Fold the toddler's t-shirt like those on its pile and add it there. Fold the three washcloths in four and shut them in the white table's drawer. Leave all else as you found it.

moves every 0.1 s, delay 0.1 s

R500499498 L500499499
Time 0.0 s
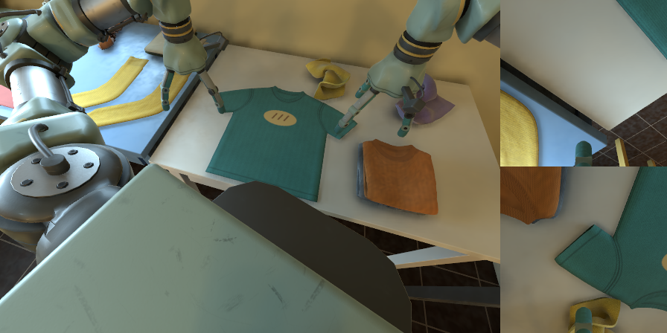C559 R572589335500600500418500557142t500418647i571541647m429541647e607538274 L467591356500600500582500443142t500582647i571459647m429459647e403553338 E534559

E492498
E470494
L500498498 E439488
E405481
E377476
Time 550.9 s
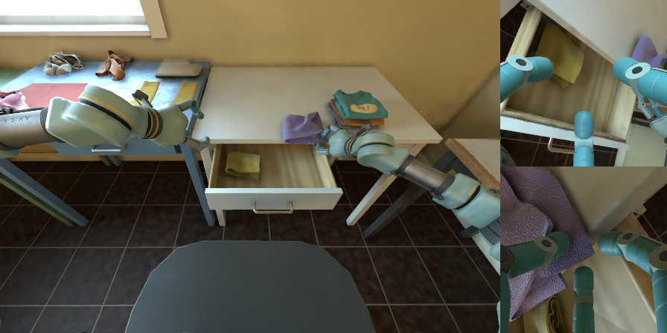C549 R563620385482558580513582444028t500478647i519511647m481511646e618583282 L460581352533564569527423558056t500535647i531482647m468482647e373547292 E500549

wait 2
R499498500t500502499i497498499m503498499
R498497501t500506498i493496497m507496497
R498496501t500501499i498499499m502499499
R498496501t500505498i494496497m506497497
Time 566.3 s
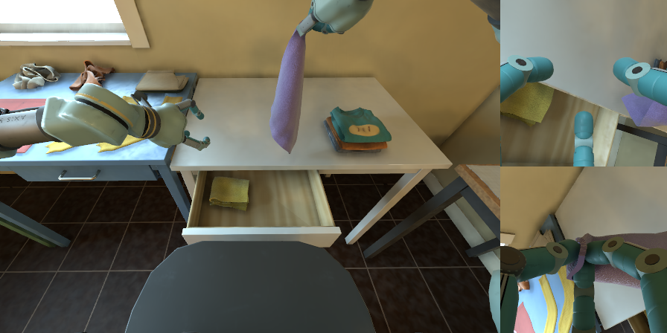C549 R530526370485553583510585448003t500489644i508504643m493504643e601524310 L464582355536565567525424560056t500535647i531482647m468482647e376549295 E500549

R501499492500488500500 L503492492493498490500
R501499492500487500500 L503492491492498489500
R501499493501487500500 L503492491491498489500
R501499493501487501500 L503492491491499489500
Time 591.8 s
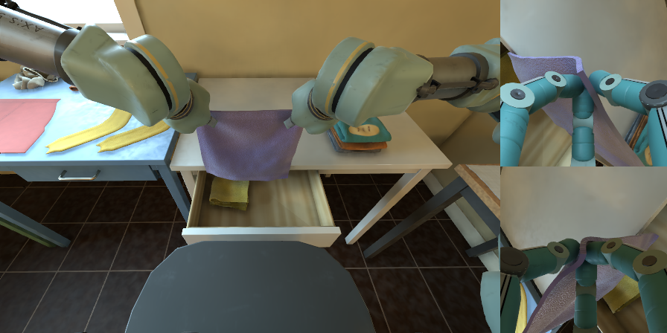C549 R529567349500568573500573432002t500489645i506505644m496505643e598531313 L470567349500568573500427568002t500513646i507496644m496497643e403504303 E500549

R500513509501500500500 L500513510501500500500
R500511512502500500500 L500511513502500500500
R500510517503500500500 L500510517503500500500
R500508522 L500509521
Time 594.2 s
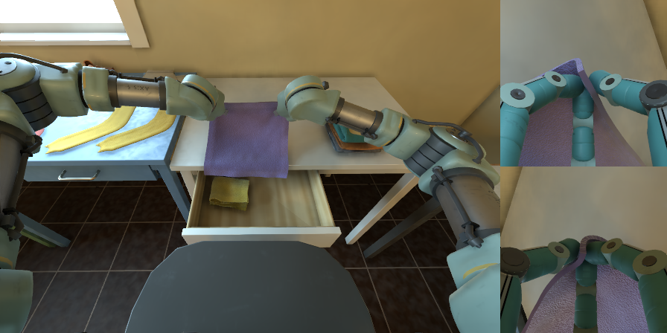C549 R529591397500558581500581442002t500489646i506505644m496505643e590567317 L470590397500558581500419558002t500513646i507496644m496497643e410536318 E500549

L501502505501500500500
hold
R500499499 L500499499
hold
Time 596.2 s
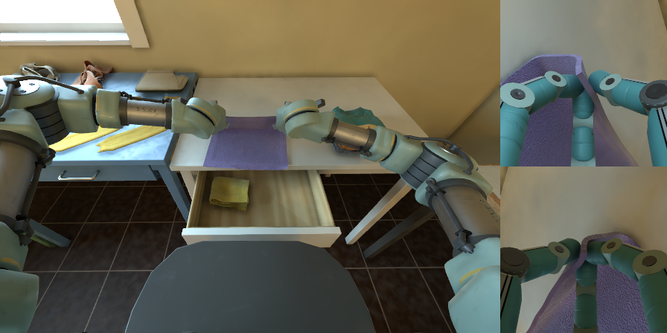C549 R529602393500557582500582443002t500489646i506505644m496505643e592574315 L470601394500557582500418557002t500513646i507496644m496497643e409545319 E500549

R499506475 L499506476
R499506474 L499506475
R499506474 L499506476
R499506474 L499507477
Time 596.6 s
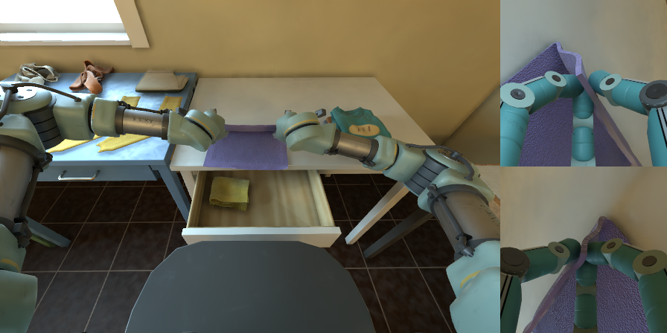C549 R528604386500557582500582443002t500489646i506505644m496505643e594577313 L470604387500557582500418557002t500513646i507496644m496497643e407546318 E500549

R498506474 L498506478
R498506475 L497506478
R498505475 L496505478
R499506475 L496505479
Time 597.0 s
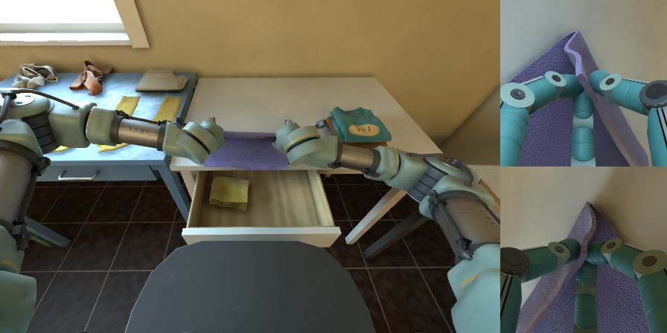C549 R528607377500557582500582443002t500489646i506505644m496505643e595581311 L469607379500557582500418557002t500513646i507496644m496497643e405548317 E500549

R499506476 L497506480e496504499
R499506478 L498506481e497504499
R498506480501501500500 L498506482501501500500e499504499
R498506482 L498506484e496508498
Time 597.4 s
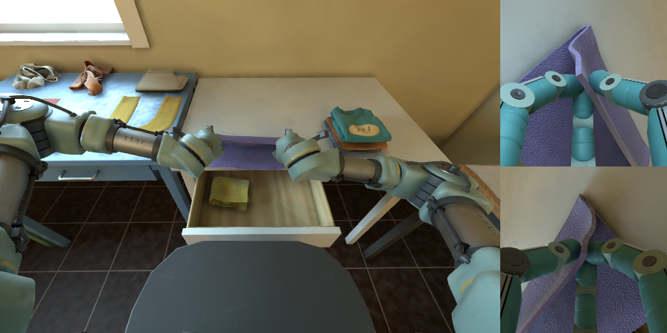C549 R528609369500557582500582443002t500489646i506505644m496505643e596584309 L468609373500557582500418557002t500513646i507496644m496497643e403550316 E500549

R498506484501502500500 L498506485501502500500e495509497
R499506484501502500500 L498506485501502500500e496511497
R499505485502502500500 L499506486502502500500e497508498
R499506485502502500500 L499507486501502500500e497508498
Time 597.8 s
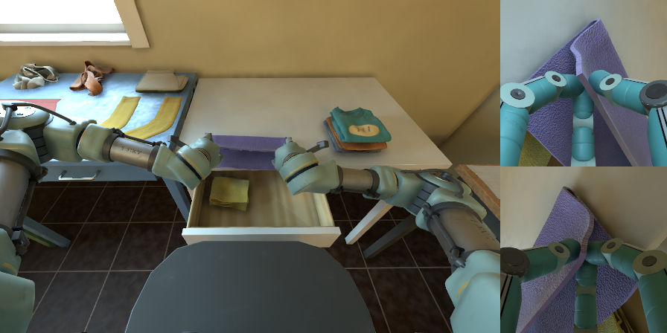C549 R527612364502556583498583444002t500489646i506505644m496505643e595588308 L468612368502556583501417556002t500513646i507496644m496497643e401553315 E500549

R499506487 L499505488502502500500
R499505488501502500500 L499505489
R499504491 L499504491501501500500
R499502493 L499503493
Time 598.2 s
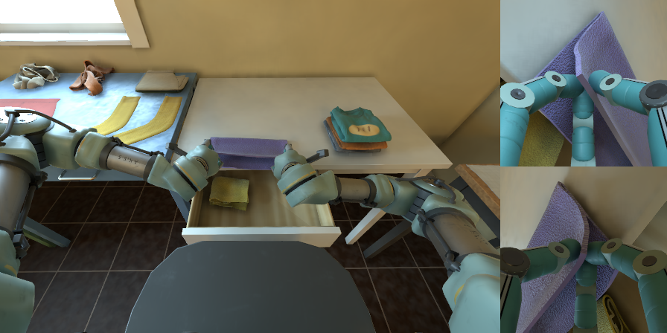C549 R527614359503555583497583445002t500489646i506505644m496505643e594592306 L467614363504555584503416555002t500514646i507496644m496497643e400555315 E500549

hold
hold
R500499498
hold
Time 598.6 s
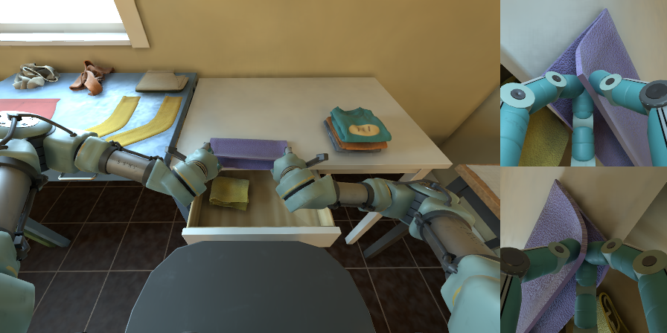C549 R527615358504555584497584445002t500489646i506505644m496505643e593594306 L467615362504555584503416555002t500513646i506496644m496497643e400557314 E500549

hold
R500500498 L501499497
R500501497 L500500495
L500501493
R500500498 L500501493
Rt500506496i493495495m504495496 Lt500492495i494504496m504503496
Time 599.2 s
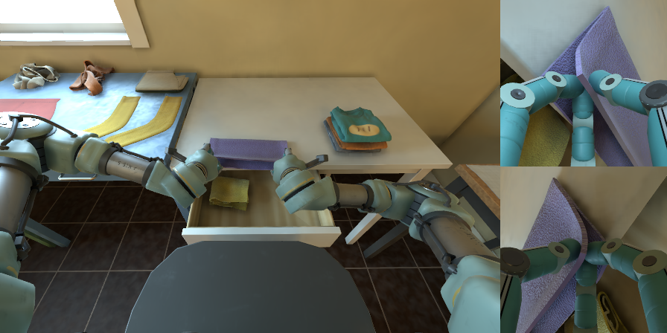C549 R527616357504555584497584445002t500489646i506505644m496505643e593594305 L467615361504555584503416555002t500513646i506496644m496497643e400557314 E500549

Rt500498499i503500500m495500501 Lt500500499i504499501m495498501
Rt500493501i509504502m489504503 Lt500506500i510495503m488494503
Rt500493502i510505503m488505504 Lt500506500i511494503m487493504
Rt500494502i509505503m490504503 Lt500506500m489494503
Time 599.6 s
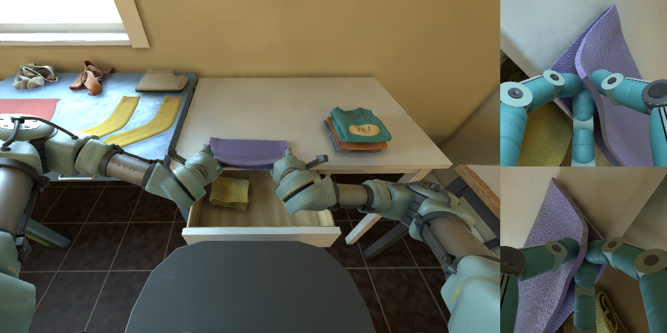C549 R527616357504555584497584445007t500486645i509505644m492506644e593594305 L467616360504555584503416555008t500515646i510494645m492495644e400558314 E500549

Rt500497500i504502501m496502501 Lt500502500i504498501m495497501
Rt500499500 Lm499499500
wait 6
R500499497 L500499496
R500499494 L500499494
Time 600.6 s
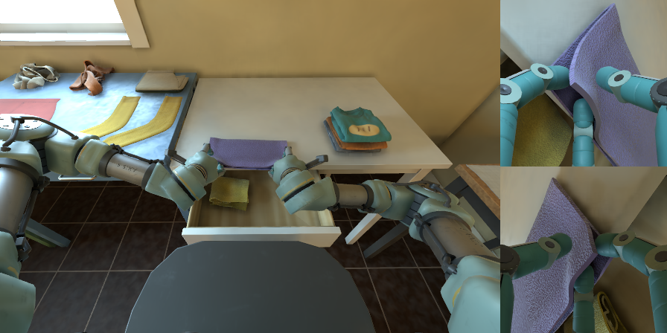C549 R527616357504555584497584445023t500480647i517510646m484510647e593594305 L467616360504555584503416555025t500520646i518490647m482490646e400558314 E500549

R500499490 L500499490
R500499488t500497500i503502500m497502500 L500499488t500503500i502498500m498499500
R500499486 L500499485
R500498484 L499498484
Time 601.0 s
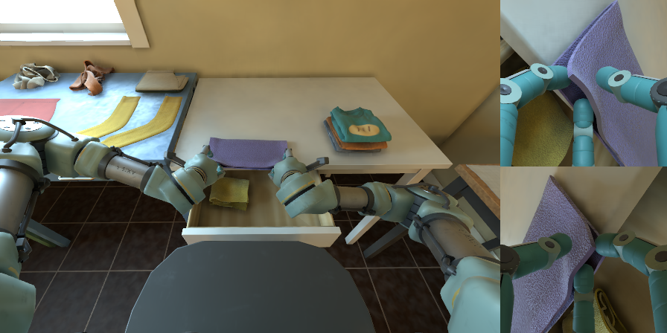C549 R527616355504555584497584445024t500480647i517510646m483510647e593595304 L467616357504555584503416555025t500521646i518490647m482490646e400559314 E500549

R501496484m498501500 L498497483
R502494485 L497495483i501500500m499500500
R502492488 L496494484
R502491490 L496494486
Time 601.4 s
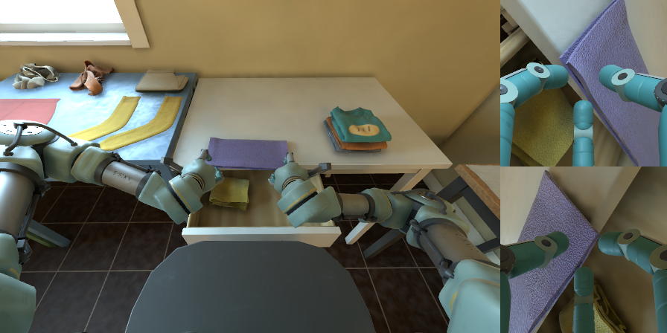C549 R527615350504555584497584445030t500478647i520511646m480512647e593599303 L467615352504555584503416554030t500523646i520488647m481489646e399561313 E500549

R502492492 L496495489
R501494493 L497496492
hold
L500498497
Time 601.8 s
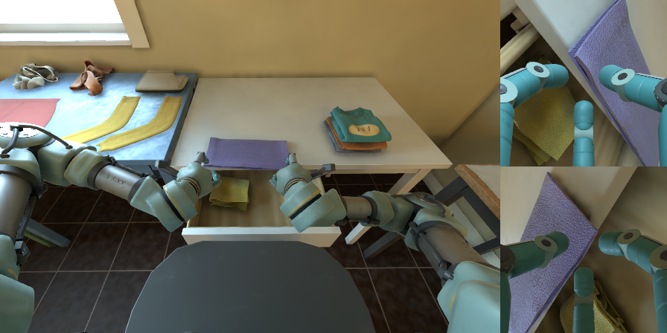C549 R528613347504555584497584445030t500478647i520511647m480512647e592600302 L465614348504555584503416555030t500523646i520489647m480489646e397561312 E500549

hold
hold
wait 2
R498496500499502502500t500492500i507504500m493503500
R495494501497503504500t500483500i514508500m486508500
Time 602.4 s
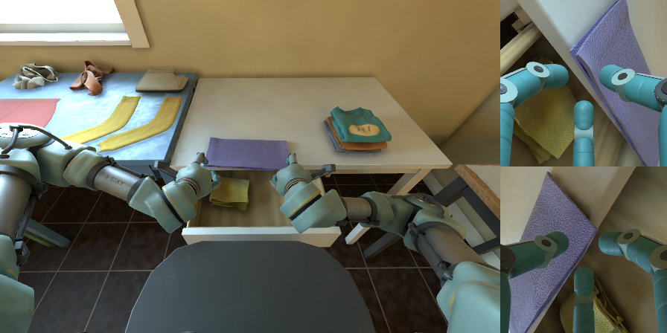C549 R528613347504555584497584445030t500477647i520511647m480512647e592600302 L465614348504555584503416555030t500523646i520488647m480489646e397561312 E500549

R491490503495506507500t500476500i521512500m480511500
R488487505493507509500t500477500i521512500m479512500
R484484507491509512500e471500513
R482481509489511514500e475483523
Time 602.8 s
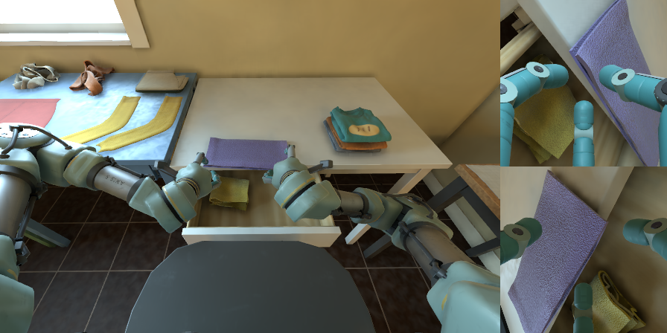C549 R524610348505560580486579441079t500452647i541524647m459523647e586603303 L465614348504555584503416555030t500523646i520488647m480489646e397561312 E500549

R481479510489512515500e481465530
R481480509488512515500e488455532
R481483508488512515500e491457527
R481486508488512515500e491463521
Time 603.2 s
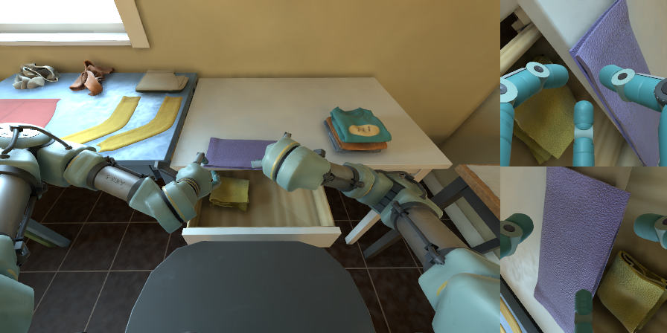C549 R518605352504571570465566434090t500447647i545526647m454526647e580593312 L465614348504555584503416555030t500523646i520489647m480489646e398561312 E500549

R481490510488513514500e489467517
R481494511489515512500e486469516
R480497511489516510500e483469515
R480497512489517509500e480470514
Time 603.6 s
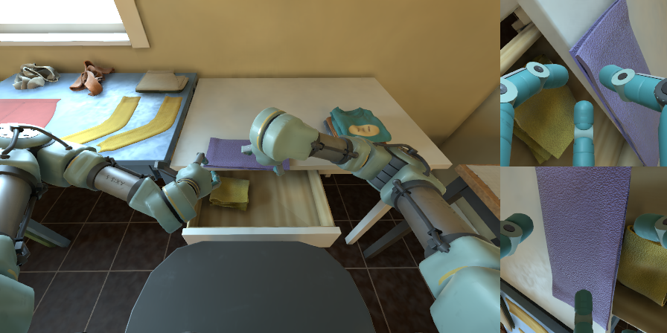C549 R511603356502581559444550434090t500447647i545526647m454526647e576580319 L465614348504555584503416555030t500523646i520489647m480489646e398561312 E500549

R480497513489518508500
R480498514489518508500
R480499514489518508500
R480499514489518508500
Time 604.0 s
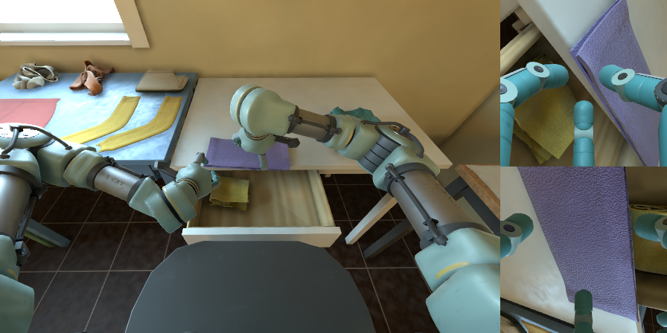C549 R504602360506588547427535442090t500447647i545526647m454526647e569570323 L465614348504555584503416555030t500523646i520489647m480489646e398561312 E500549

R481499514489518508500
R482498514490518508500
R483499514490518508500
R484499513490518508500
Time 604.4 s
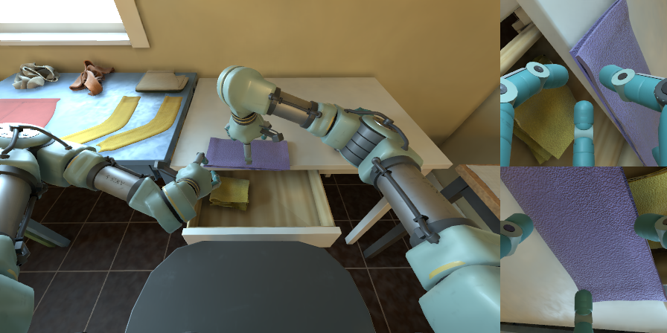C549 R497603365506594533413521456090t500447647i545526647m454526647e560566325 L465614348504555584503416555030t500523646i520489647m480489646e398561312 E500549

R485499512489518508500
R486500512489518508500
R487501510489518508500
R488503510490519507500
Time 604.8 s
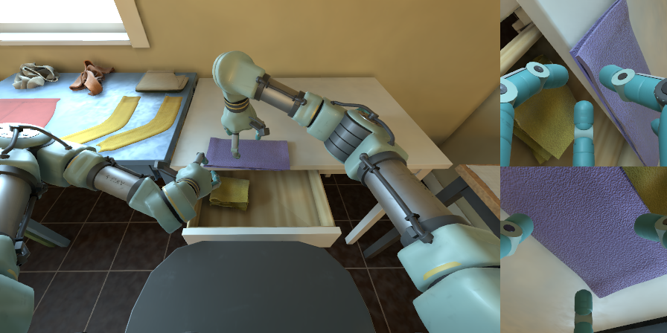C549 R492603369503598519404508474090t500447647i545526647m454526647e551563326 L465614348504555584503416555030t500523646i520489647m480489646e398561312 E500549

R489509509490519505500
R491516508490519503500
R493521505490516502500
R496521503492513501500
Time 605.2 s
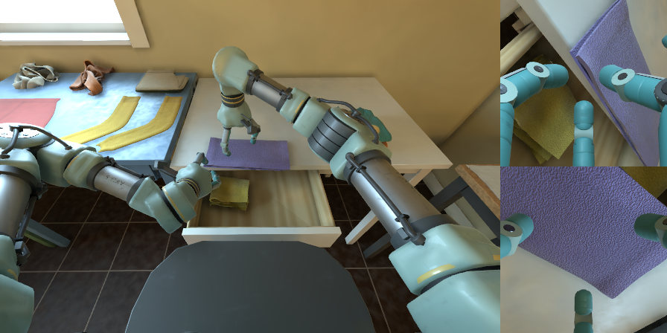C549 R488607372500600506400500496090t500447647i545526647m454526647e543562325 L465614348504555584503416555030t500523646i520489647m480489646e398561312 E500549

R499518501495508501500
R501514499
R501511498500501500500
R501509498
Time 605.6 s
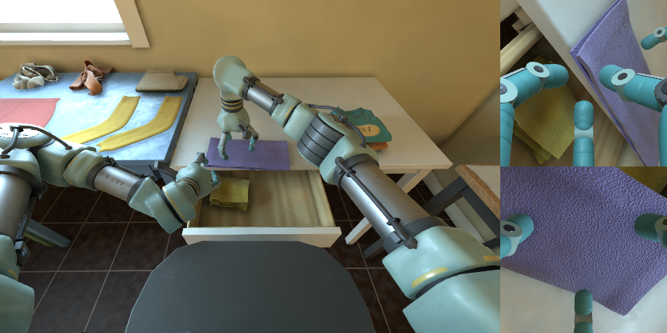C549 R487614373500600500400500505090t500447647i545526647m454526647e537564324 L465614348504555584503416555030t500523646i520489647m480489646e398561312 E500549

R501507498
R501505499
hold
hold
